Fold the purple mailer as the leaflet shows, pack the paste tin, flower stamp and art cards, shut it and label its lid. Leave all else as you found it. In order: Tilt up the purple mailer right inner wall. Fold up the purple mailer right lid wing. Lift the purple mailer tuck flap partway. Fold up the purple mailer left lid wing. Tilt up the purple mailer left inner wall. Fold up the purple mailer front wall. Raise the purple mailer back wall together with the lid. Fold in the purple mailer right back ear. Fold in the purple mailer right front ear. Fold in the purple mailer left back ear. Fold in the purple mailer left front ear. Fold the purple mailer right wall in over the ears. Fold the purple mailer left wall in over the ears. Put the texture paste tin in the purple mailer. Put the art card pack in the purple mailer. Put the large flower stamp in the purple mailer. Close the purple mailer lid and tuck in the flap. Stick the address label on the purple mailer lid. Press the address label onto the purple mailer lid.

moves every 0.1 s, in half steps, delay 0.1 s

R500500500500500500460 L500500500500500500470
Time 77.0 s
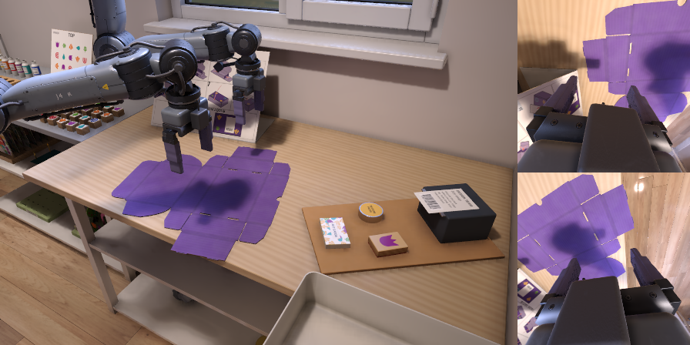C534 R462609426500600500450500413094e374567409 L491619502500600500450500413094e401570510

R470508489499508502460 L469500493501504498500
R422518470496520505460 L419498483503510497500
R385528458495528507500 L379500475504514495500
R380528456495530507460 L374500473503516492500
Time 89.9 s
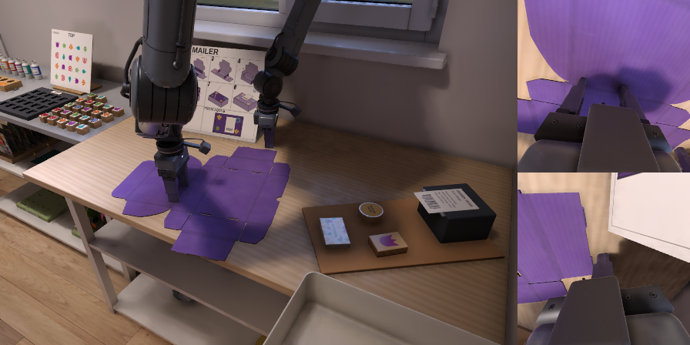C534 R505655519500600505516495599000e545522537 L442654457500600500520500598063e464553385

hold
R503504492 L501518496
R504502484500502500500
R503502480
R501502479
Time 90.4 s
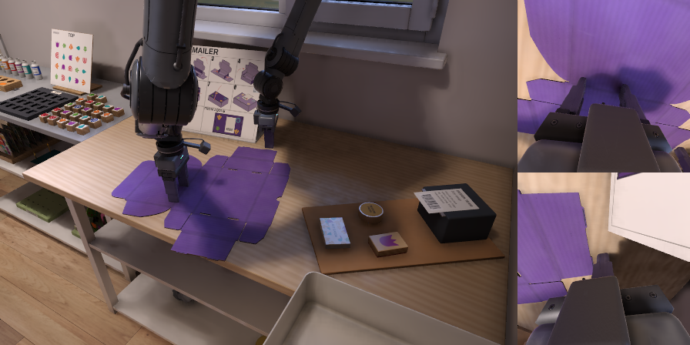C534 R505655518501600506517494598000e546522536 L442654457500600500520500598063e464553384

R498502482
R497500480499500504500
R496496482501500526500
R497486484502504548500
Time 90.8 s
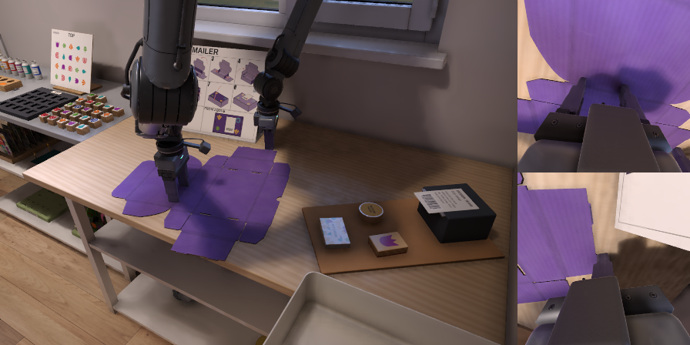C534 R505655517500600506517494598000e546522535 L442654457500600500520500598063e464553384

R497478484496520539500
R497474484486534516500e521476495
R495476485479526488500
R493478483477508468500
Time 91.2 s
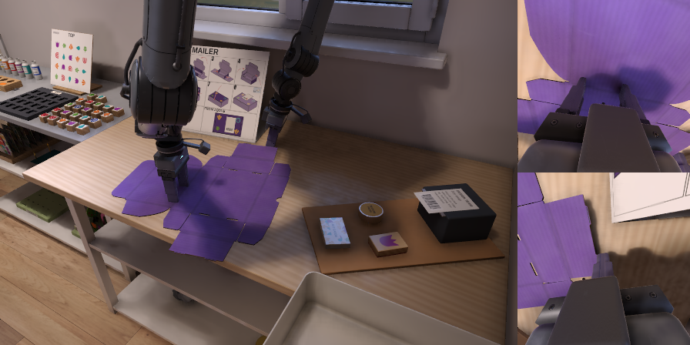C534 R506651515479598505534502594000e552516535 L442654457500600500521500598064e464553384

R489474479484490469500 L501518496
R486470474492482482500
R485474471496488494500
R486482469
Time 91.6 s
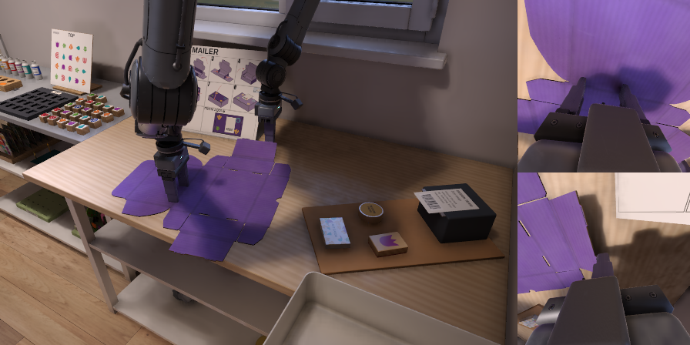C534 R505645511499600496528504596000e549515541 L442654457500600500521500598064e464553384

R485488465496500501500
R483492460495500502500
R483496458495500502500
R488498462495500502500
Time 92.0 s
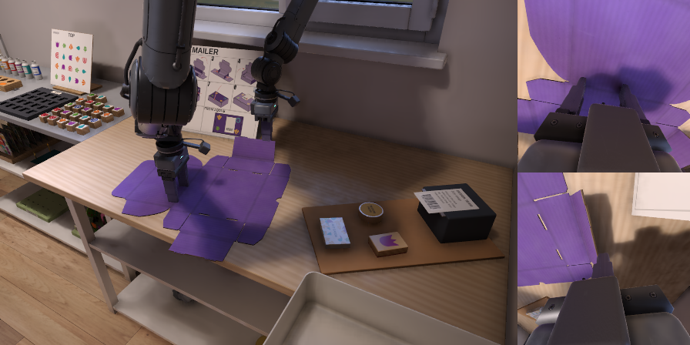C534 R502642504498600494527506596000e549516539 L442654457500600500521500598064e464553384

R490502464495500502500
R491502471495500502500
R498498499496500501500
R506494530498500499500
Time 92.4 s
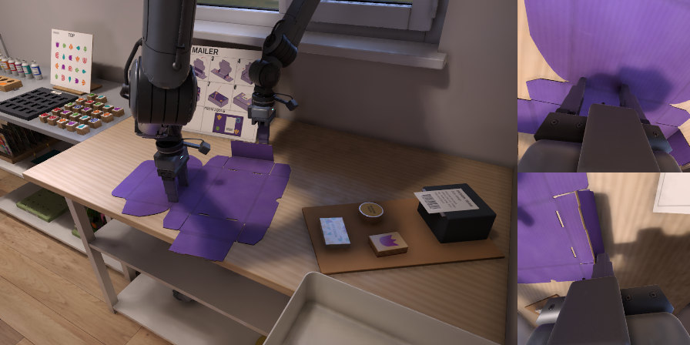C534 R500643498497600491527510596000e549518536 L442654457500600500521500598064e464553384

R511488545505500498500
R511484540511500498500
R509474529514500497500
R498466518512500496500
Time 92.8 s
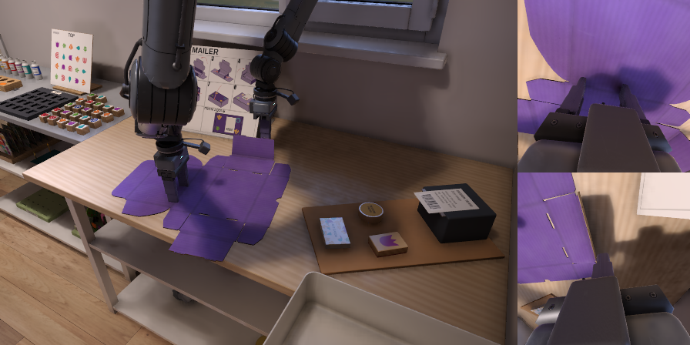C534 R503640506499600496527505596000e550513540 L442654457500600500521500598064e464553384

R456478516509498499500
R415498518504496499500
R395508519503496499500
R395510519503496499500
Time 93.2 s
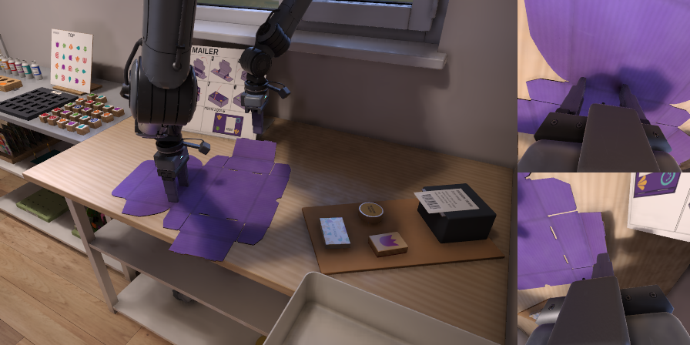C534 R493636509500600501526500597000e548516541 L442654457500600500521500598064e464553384

R396510518503494499500
R398512518503494499500
R397518514503496499500
R397524509503496499500
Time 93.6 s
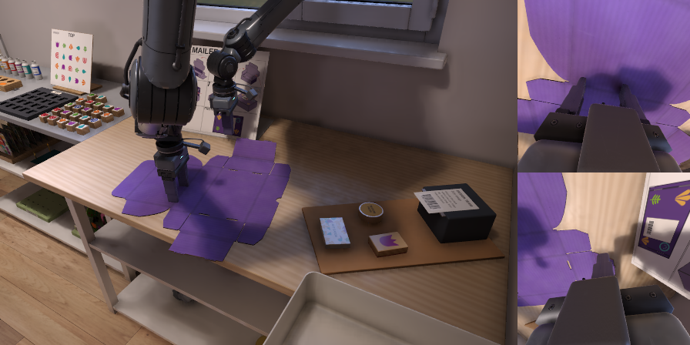C534 R470639513501600503522497598000e538530537 L442654457500600500521500598064e464553384

R398528506502494501500
R403534503502494501500
R416546504503496499500
R434556501
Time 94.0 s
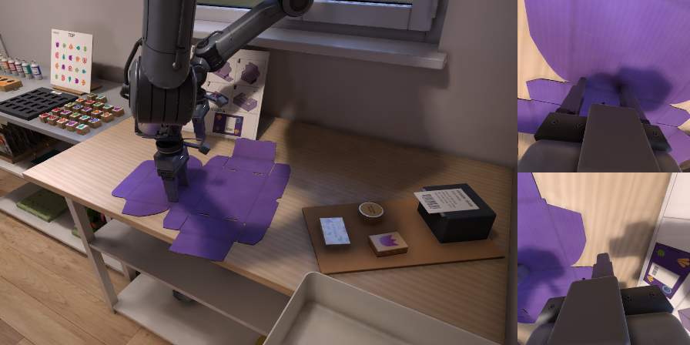C534 R446646514501600504518496598000e516546530 L442654457500600500521500598064e464553384

R463544503
R489524502
R504514501
R502510501
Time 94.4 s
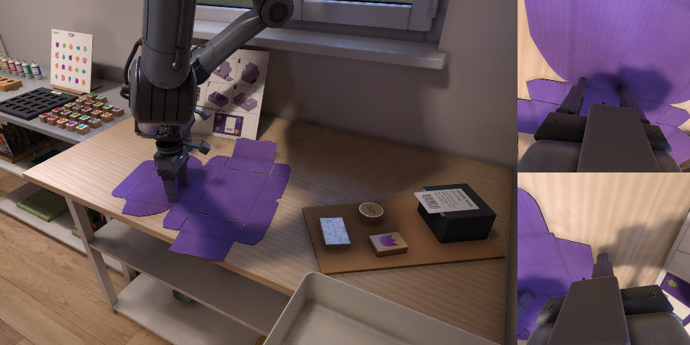C534 R439654514501600505517495598000e509548529 L442654457500600500521500598064e464553384

R499506504
hold
R499506504502500501500
hold
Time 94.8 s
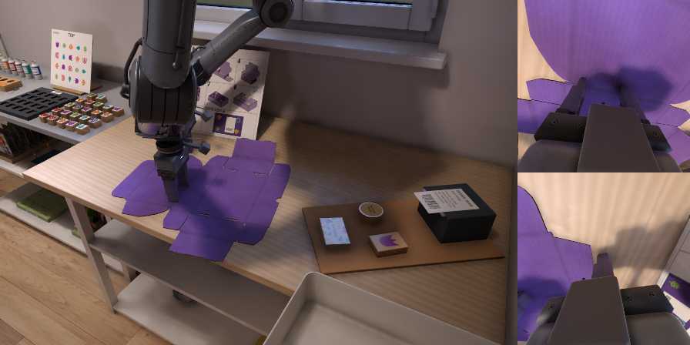C534 R439655514501600505517495598000e509548529 L442654457500600500521500598064e464553384

hold
R498504495
R496502488500502500500
R495502483
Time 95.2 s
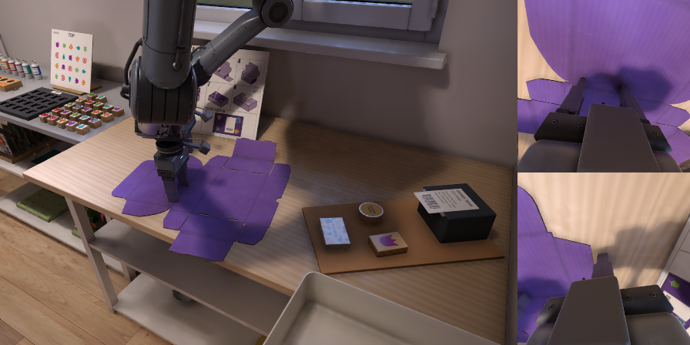C534 R439655514501600506518494598000e509548529 L442654457500600500521500598064e464553384

R495502483
R497502484
R495500483501500504500
R496496488503500527500
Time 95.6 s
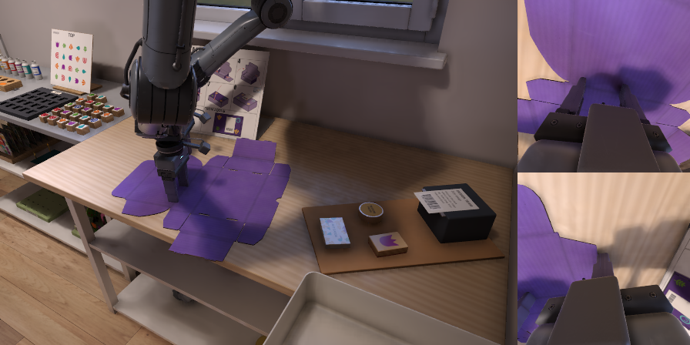C534 R438655512500600507519493598000e509549529 L442654457500600500521500598064e464553384

R497490486502502548500
R501484485495518538500e540472531
R504480482484532515500e536488496
R502482482477524487500
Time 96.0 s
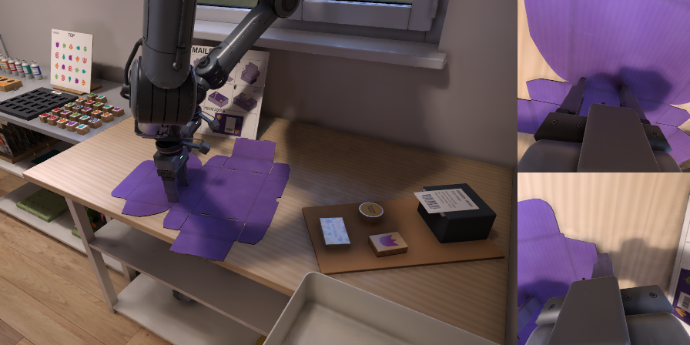C534 R438652511477597507533501594000e516543535 L442654457500600500521500598064e464553384

R500482483476506466500
R497478478484490469500
R496476475492482482500
R496480475495486492500
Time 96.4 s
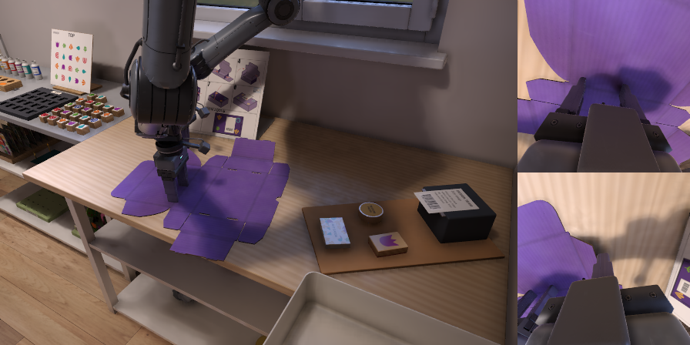C534 R437648509496600497532504595000e514547529 L442654457500600500520500598064e464553384

R496486475
R496490471
R494494464496500501500
R491498461
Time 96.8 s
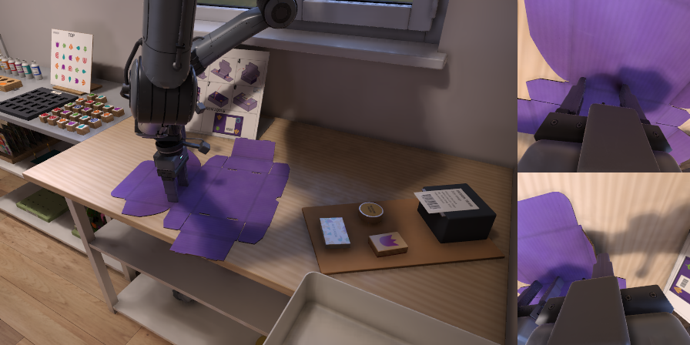C534 R436645503498600495528505596000e512548526 L442654457500600500520500598064e464553384

R491502465496502501500
R492504469495502502500
R492508469
R493514472497500501500
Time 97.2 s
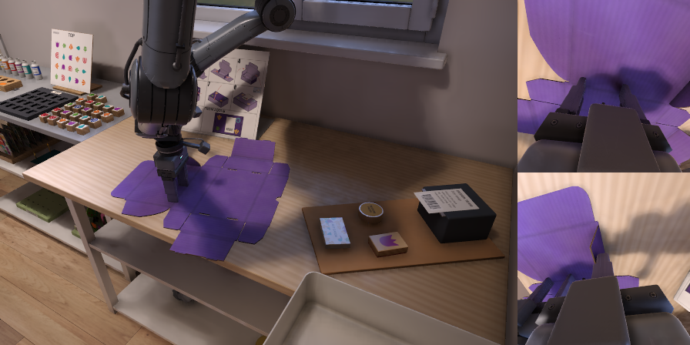C534 R433645495497600491528509595000e510550523 L442654457500600500520500598064e464553384

R494518476496500501500
R496522482496500501500
R495524483496500501500
R498528489
